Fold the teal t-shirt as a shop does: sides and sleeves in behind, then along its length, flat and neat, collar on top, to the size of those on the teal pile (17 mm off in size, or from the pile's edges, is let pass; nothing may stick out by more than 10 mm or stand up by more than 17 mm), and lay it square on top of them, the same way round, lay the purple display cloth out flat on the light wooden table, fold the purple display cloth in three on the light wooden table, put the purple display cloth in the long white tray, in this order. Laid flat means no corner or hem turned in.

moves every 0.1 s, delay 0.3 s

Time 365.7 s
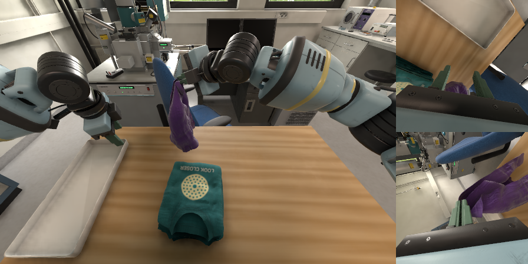C545 R488551362435546560534589469002e593544299 L440587329499596528469473591053e377550272 E500545

R504460500503503503500 L494496498509511502503
R504461499503502503500 L494496498509512502500
R505462499502502502500 L495496498509512502504
R504464500502502502500e498480496 L495497498509511502500
R504465500503503502500 L496497499508510502500
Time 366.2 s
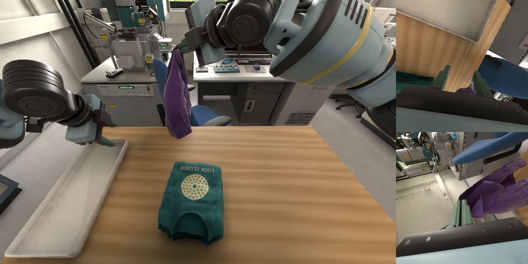C545 R490529361436540565528592472002e592535298 L437585327504590543490457590056e371550263 E500545

R504467499502503502500 L496496499508510501500
R504469499502502502500 L496496499508509501500
R503472500502501502500 L496498498507509501500
R503474500502501502500 L497498499507508501503
R502476499502502502500 L498498499507508501500
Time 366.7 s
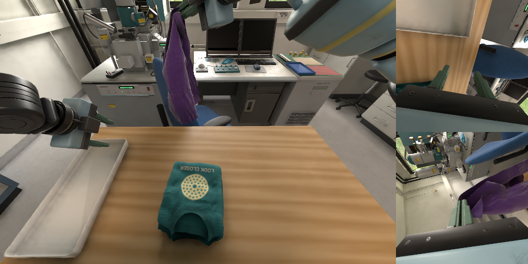C545 R492510361437535570524594474002e591526296 L435583326510583555508444582058e366550254 E500545

R502480499 L498498499506507501500
R501488500501501501500
L500499500
L500499501500500500500
hold
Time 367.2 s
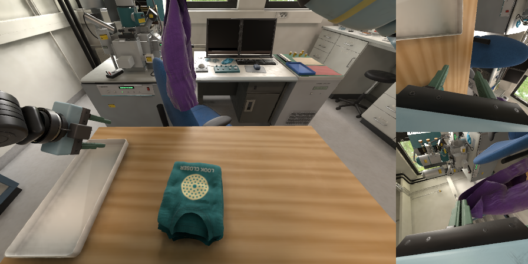C545 R493499360438532572521595476002e589521295 L434582326516577562519436574061e363551247 E500545

hold
hold
hold
hold
hold
